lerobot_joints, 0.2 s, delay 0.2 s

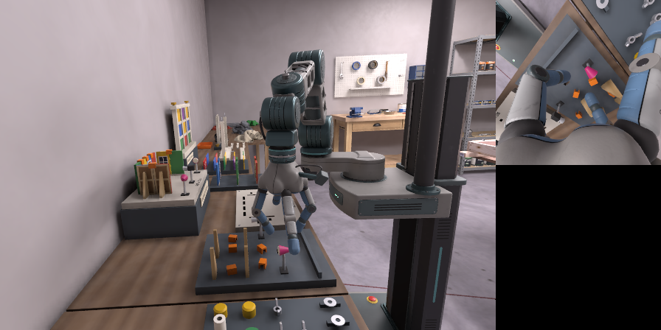R joints 9 -79 32 87 -1 61 65, 376 384 99, -1 0 -100, 100 8 -1, 44, tips 0 -32 157, 124 0 139, 0 31 158, -124 0 138. Torso joints 571. Base. Camera 421 988 402, 5 -97 -24, -100 -4 -5
{"j1.pos": 9.2, "j2.pos": -78.6, "j3.pos": 32.0, "j4.pos": 86.6, "j5.pos": -0.7, "j6.pos": 61.5, "j7.pos": 65.3, "grip.pos": 27, "thumb_x.pos": 0.0, "thumb_y.pos": -31.6, "thumb_z.pos": 157.4, "index_x.pos": 123.6, "index_y.pos": 0.0, "index_z.pos": 138.6, "middle_x.pos": 0.0, "middle_y.pos": 31.2, "middle_z.pos": 157.7, "ring_x.pos": -123.7, "ring_y.pos": 0.0, "ring_z.pos": 138.4, "t1.pos": 571.1, "forward.pos": 0.0, "left.pos": 0.0, "turn_left.pos": 0.0}

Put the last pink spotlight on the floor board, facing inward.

{"j1.pos": 4.8, "j2.pos": -75.1, "j3.pos": 36.5, "j4.pos": 82.3, "j5.pos": -0.2, "j6.pos": 61.0, "j7.pos": 67.5, "grip.pos": 27, "thumb_x.pos": 0.0, "thumb_y.pos": -31.6, "thumb_z.pos": 157.5, "index_x.pos": 123.7, "index_y.pos": 0.0, "index_z.pos": 138.1, "middle_x.pos": 0.0, "middle_y.pos": 31.1, "middle_z.pos": 157.8, "ring_x.pos": -123.3, "ring_y.pos": 0.0, "ring_z.pos": 138.3, "t1.pos": 571.2, "forward.pos": 0.0, "left.pos": 0.0, "turn_left.pos": 0.0}
